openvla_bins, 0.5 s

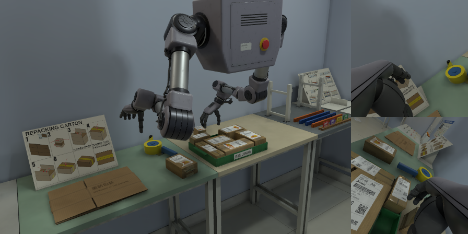R 222 47 1714, 6 95 32, -94 16 -29, 79, tips 15 0 124, 25 93 126, 5 94 125, -15 94 122, -38 93 108. L -184 30 1299, -9 83 56, 49 53 -70, 96, tips 15 12 123, 26 -105 124, 5 -106 125, -16 -106 122, -40 -102 103. Base. Camera 1548, -6 -95 -32

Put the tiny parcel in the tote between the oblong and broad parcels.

128 128 128 128 128 128 209 128 128 128 128 128 128 128 128 128 128 128 128 128 128 128 128 128 128 128 128 128 255 128 128 128 128 128 128 128 128 128 128 128 128 128 128 128 191 149 128
